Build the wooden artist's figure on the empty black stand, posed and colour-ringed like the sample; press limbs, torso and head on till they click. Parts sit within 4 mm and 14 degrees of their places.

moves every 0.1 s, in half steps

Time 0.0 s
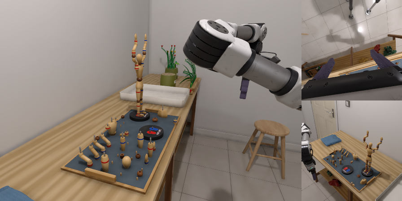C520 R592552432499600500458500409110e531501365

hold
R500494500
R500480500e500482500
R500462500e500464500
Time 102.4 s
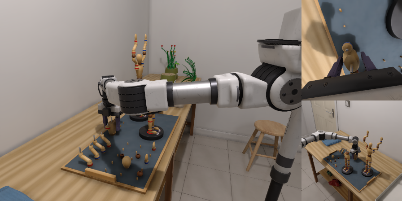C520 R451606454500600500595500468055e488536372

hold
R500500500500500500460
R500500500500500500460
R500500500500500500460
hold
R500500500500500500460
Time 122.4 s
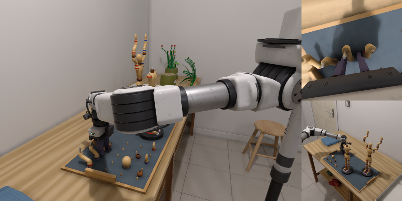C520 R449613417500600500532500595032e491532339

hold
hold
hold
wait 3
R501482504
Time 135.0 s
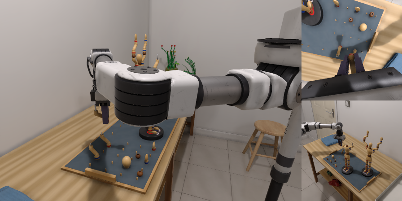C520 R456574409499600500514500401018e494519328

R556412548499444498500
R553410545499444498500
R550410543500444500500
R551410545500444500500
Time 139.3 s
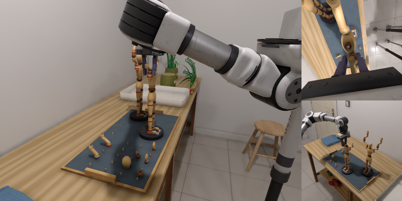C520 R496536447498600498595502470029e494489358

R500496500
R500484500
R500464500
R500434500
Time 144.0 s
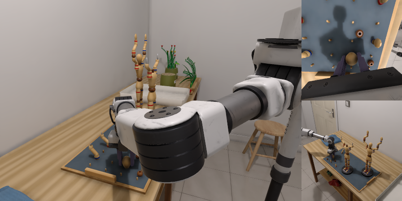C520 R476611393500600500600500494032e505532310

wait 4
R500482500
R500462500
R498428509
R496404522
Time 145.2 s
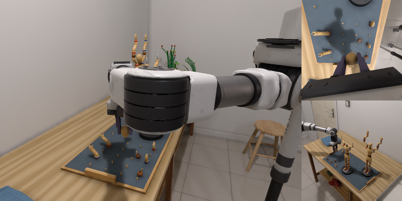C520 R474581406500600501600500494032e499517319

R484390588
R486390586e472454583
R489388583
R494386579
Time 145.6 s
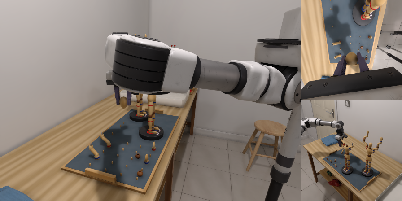C520 R471558424500600501600500494032e493507335

R503380574502500499500
R515380571
R534384567
R555394565500498500500
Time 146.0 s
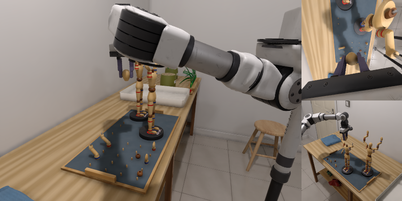C520 R474534439501600502600500494032e493495351

R579416564
R596440563
R596470555
R582494545
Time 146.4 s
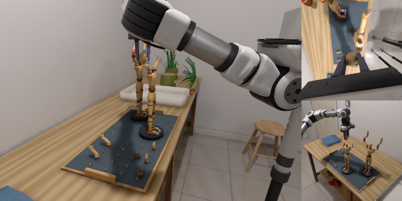C520 R492520451500600502600500495032e496486362

R550516529
R523526514
R505522503
hold
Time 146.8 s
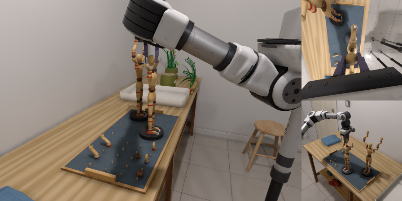C520 R499524455500600502600500495032e496486365

hold
R500500500
hold
R501500502
R504502505
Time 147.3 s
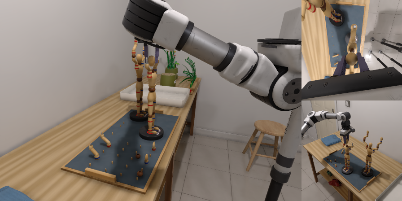C520 R499524455501600503600500495032e495486365

R507502508
R504506507
R501510504
R500512500
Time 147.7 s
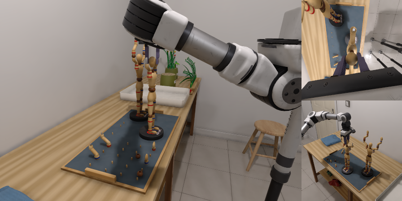C520 R500526457501600502600500495032e495487366

R502512499
R500512500
R500512500
R500512500
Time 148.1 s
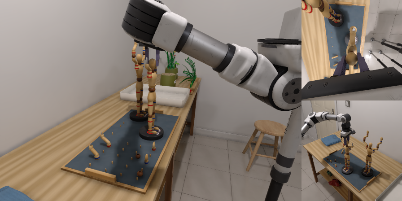C520 R500528457500600503600500495032e495488366

R500514500
R500518500
R500522500
R498502501
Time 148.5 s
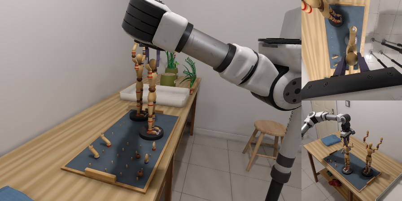C520 R500528457500600503600500495033e495488366

hold
hold
hold
hold
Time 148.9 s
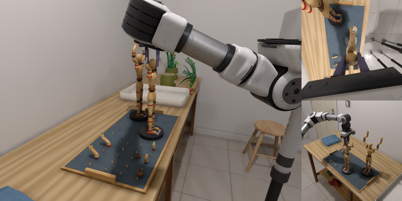C520 R500528457500600503600500495032e495488366

hold
R500498500500500500511
hold
hold
hold
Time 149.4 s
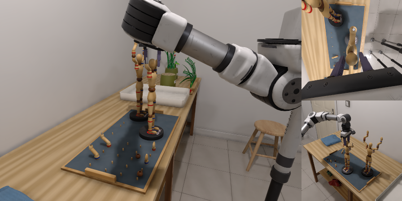C520 R500528457500600503600500495043e495488366

hold
hold
R499494498
R499480498
R500460500
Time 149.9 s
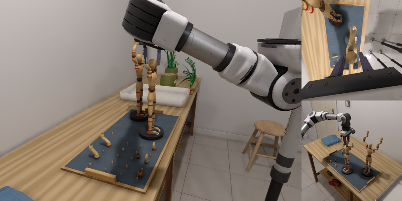C520 R500527456500600503600500495043e495487366

R500438500
R505434490498500501500
R518452470
R533482442498496501500
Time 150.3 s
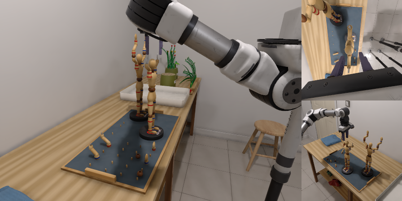C520 R501515454500600502600500495043e498482365

R541516413500494500500
R542544394500492500494
R530570391500492500500
R515588395499492498491
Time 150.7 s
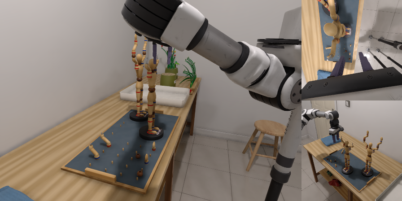C520 R509525433499600502600501500043e498484346

R499602404499492498500
R487608412498492499500
R479610421498492501500
R470612427498490501500
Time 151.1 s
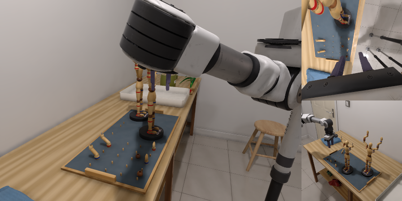C520 R506547415500600501600500506036e500496326

R463614432500490500500
R460614435500492500500
R458614437500492500500
R457612438500492500500
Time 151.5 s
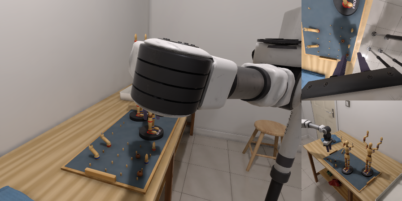C520 R497570402500600501599500512034e504509312

R458612437500492500500
R462612436500492500500
R471608436498492501500
R479598442499494502500
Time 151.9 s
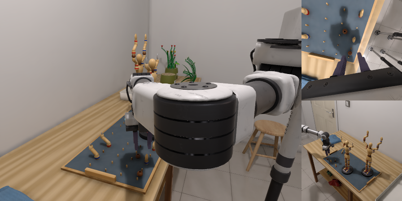C520 R490593388501600500598499518034e511520302

R488576460501496502500
R496552478
R500524492500498500500e507520494
hold
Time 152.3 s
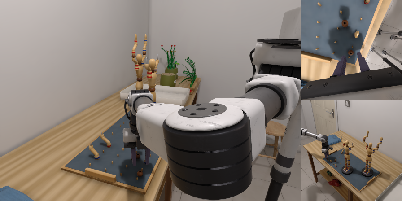C520 R489602384500600500598500519034e514526298

R500500500
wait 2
R499504496
R496512493
R495520491
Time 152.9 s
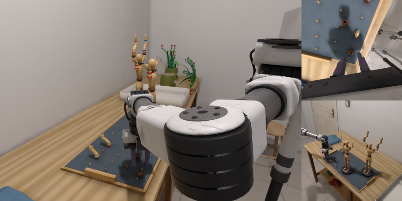C520 R489603383500600500598500519034e515527298

R498526494
R499536498
R501544502
R499540502
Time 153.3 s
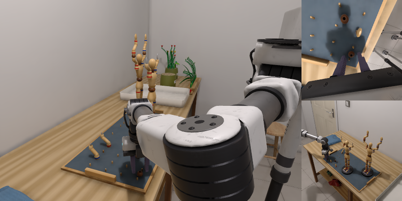C520 R489610382500600500598500519034e515530298

R500526500
R500512500
hold
R500500500
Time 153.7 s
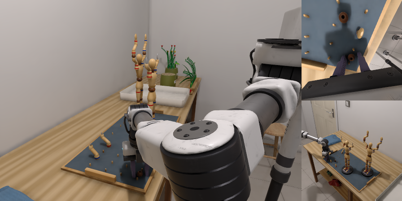C520 R489614382500600500598500519034e514532298

R500500500500500500466
hold
hold
hold
hold
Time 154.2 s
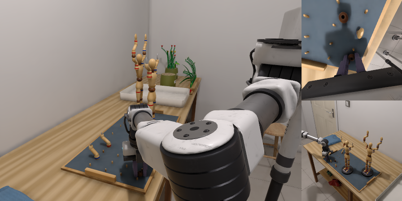C520 R489614382500600500598500519020e514532298

hold
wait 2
R500482500
R500462500
R499432504
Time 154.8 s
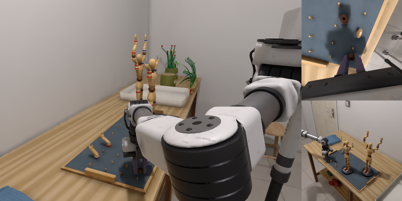C520 R489609382500600500598500519019e514530298

R499408511
R500390529
R501382546e473448529
R501376552e468448541
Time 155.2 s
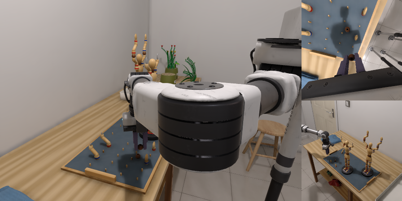C520 R489586389500600500598500519019e512520301

R502372548
R502372543
R502370543498500501500
R503372545
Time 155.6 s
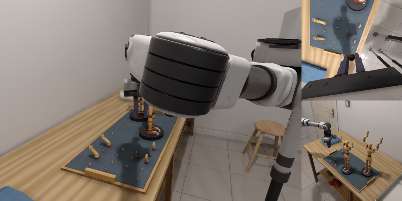C520 R490560399499600500598501519019e507507308

R502372549
R504376555
R504378562
R506384569
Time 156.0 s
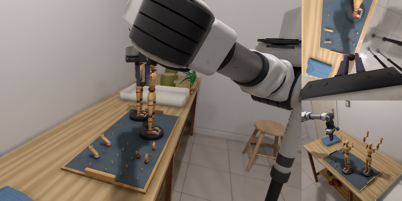C520 R490538409500600500598500519019e504493319

R507388579
R508400589502500499500
R507414596
R506440592
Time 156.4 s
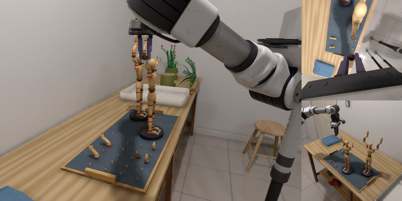C520 R493515428500600501598500519019e502482338

R506464577
R504496549
R500518523
R500520506
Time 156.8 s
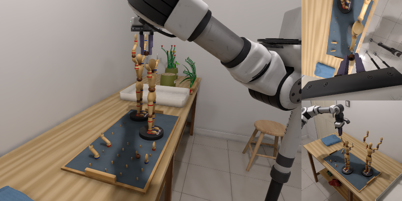C520 R493515437500600501598500519019e500479349

R501510502502500499500
hold
hold
hold
R499500502
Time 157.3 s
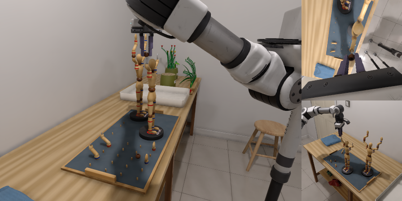C520 R493515437500600502598500519019e500480348

R500498506
R501498510499500498500
R502502508
R501508504
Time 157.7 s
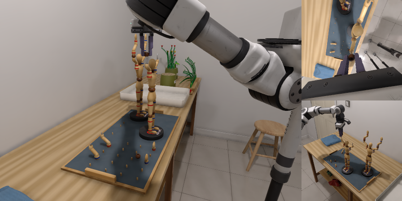C520 R494515439501600502598499519019e500479350

R500512500
R500512500
R500512500
R500512500
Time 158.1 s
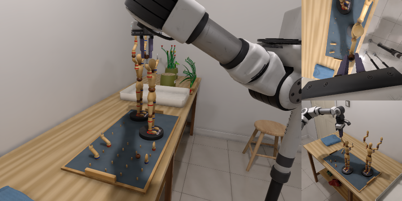C520 R494518439501600502598499519019e499480350

R500514500
R500514500
R500512500
R500512500
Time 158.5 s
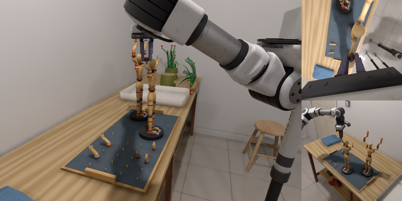C520 R494520439501600502598499519019e499481349

R500512500
R500512500
R500512500
R502512499
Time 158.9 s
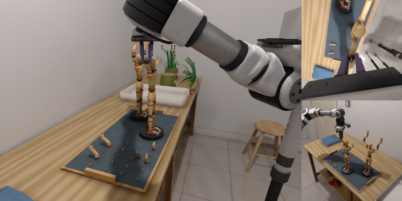C520 R494522439501600502598499520019e498482349

R500500500
hold
hold
hold
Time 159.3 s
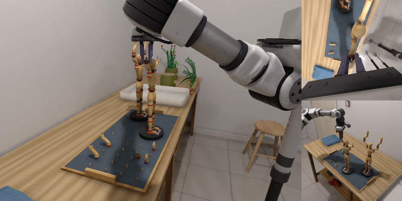C520 R494522439501600502598499519019e498482349

hold
hold
R500500500500500500511
hold
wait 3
